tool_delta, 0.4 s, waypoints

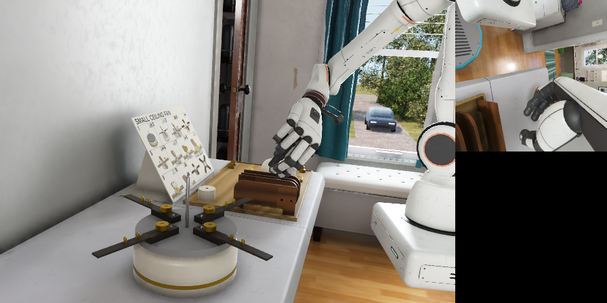R 147 277 1047, -64 77 5, 9 14 -99, 29, tips 21 41 176, 34 91 178, 9 92 178, -14 57 94, -31 55 85. Base. Camera 432, 1 23 97, 100 -5 0

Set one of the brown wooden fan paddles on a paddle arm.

R535479508514501543500t500501500i500500500m501500500r500500500l500500500 B500500500
